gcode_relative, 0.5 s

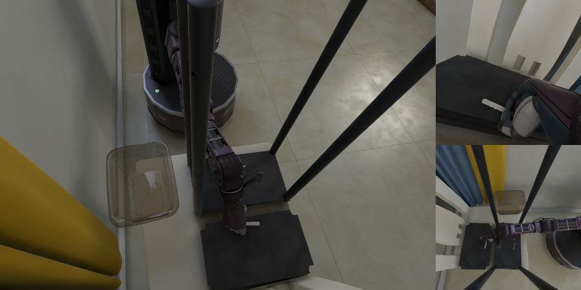R 626 -577 488, 34 9 -94, 47 -88 9, 1, tips 15 27 89, 16 45 91, 5 36 61, -9 34 54, -18 33 49. Camera 602 -785 1234, -22 45 -86, 83 55 8

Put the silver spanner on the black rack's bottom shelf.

G91 G1 X0.3 Y0.4 Z19.4 A0.0 B0.0 C0.0 S0.0
M100 (thumb) 0.0 0.9 -0.2
M100 (index) -0.1 -0.5 1.2
M100 (middle) 0.1 0.1 -2.8
M100 (ring) 0.0 0.0 -1.5
M100 (little) 0.2 1.1 -1.8
